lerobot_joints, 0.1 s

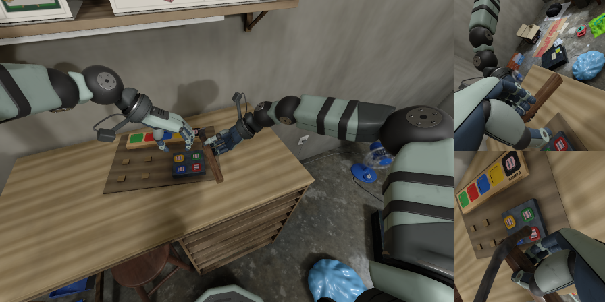R joints 113 34 59 90 19 -36 58, 538 -5 170, -20 97 -11, 34 -4 -94, 16, tips 12 25 104, 16 53 105, 3 53 104, -11 53 102. L joints 150 11 10 95 -39 -47 -56, 476 71 238, -1 -4 -100, -1 100 -4, 40, tips 13 -13 104, 18 -65 106, 3 -66 105, -10 -66 102. Torso joints 678. Base. Head -8 48. Camera 134 -11 589, 66 -9 -75, -14 -99 0
{"right_j1.pos": 112.8, "right_j2.pos": 33.5, "right_j3.pos": 58.9, "right_j4.pos": 90.0, "right_j5.pos": 19.3, "right_j6.pos": -36.0, "right_j7.pos": 58.3, "right_grip.pos": 20, "right_thumb_x.pos": 12.3, "right_thumb_y.pos": 24.6, "right_thumb_z.pos": 104.1, "right_index_x.pos": 15.9, "right_index_y.pos": 53.1, "right_index_z.pos": 105.4, "right_middle_x.pos": 2.8, "right_middle_y.pos": 53.1, "right_middle_z.pos": 104.3, "right_ring_x.pos": -10.6, "right_ring_y.pos": 52.7, "right_ring_z.pos": 102.1, "left_j1.pos": 149.8, "left_j2.pos": 10.9, "left_j3.pos": 9.5, "left_j4.pos": 94.8, "left_j5.pos": -38.9, "left_j6.pos": -47.2, "left_j7.pos": -55.8, "left_grip.pos": 49, "left_thumb_x.pos": 12.7, "left_thumb_y.pos": -13.2, "left_thumb_z.pos": 104.5, "left_index_x.pos": 18.0, "left_index_y.pos": -65.5, "left_index_z.pos": 105.5, "left_middle_x.pos": 3.4, "left_middle_y.pos": -65.6, "left_middle_z.pos": 105.1, "left_ring_x.pos": -10.4, "left_ring_y.pos": -65.7, "left_ring_z.pos": 102.5, "t1.pos": 677.7, "forward.pos": 0.0, "left.pos": 0.0, "turn_left.pos": 0.0, "pan.pos": -7.9, "tilt.pos": 47.9}

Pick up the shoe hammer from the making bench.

{"right_j1.pos": 108.9, "right_j2.pos": 29.1, "right_j3.pos": 63.9, "right_j4.pos": 86.5, "right_j5.pos": 20.2, "right_j6.pos": -35.8, "right_j7.pos": 70.9, "right_grip.pos": 1, "right_thumb_x.pos": 14.9, "right_thumb_y.pos": 58.6, "right_thumb_z.pos": 87.0, "right_index_x.pos": 16.8, "right_index_y.pos": 29.0, "right_index_z.pos": 94.2, "right_middle_x.pos": 3.6, "right_middle_y.pos": 43.2, "right_middle_z.pos": 99.6, "right_ring_x.pos": -9.9, "right_ring_y.pos": 47.8, "right_ring_z.pos": 100.6, "left_j1.pos": 151.8, "left_j2.pos": 10.2, "left_j3.pos": 9.3, "left_j4.pos": 96.4, "left_j5.pos": -38.3, "left_j6.pos": -46.9, "left_j7.pos": -55.2, "left_grip.pos": 50, "left_thumb_x.pos": 12.7, "left_thumb_y.pos": -12.9, "left_thumb_z.pos": 104.5, "left_index_x.pos": 18.0, "left_index_y.pos": -65.7, "left_index_z.pos": 105.6, "left_middle_x.pos": 3.3, "left_middle_y.pos": -65.9, "left_middle_z.pos": 105.3, "left_ring_x.pos": -10.5, "left_ring_y.pos": -65.5, "left_ring_z.pos": 102.4, "t1.pos": 677.7, "forward.pos": 0.0, "left.pos": -0.1, "turn_left.pos": 0.0, "pan.pos": -8.0, "tilt.pos": 47.9}
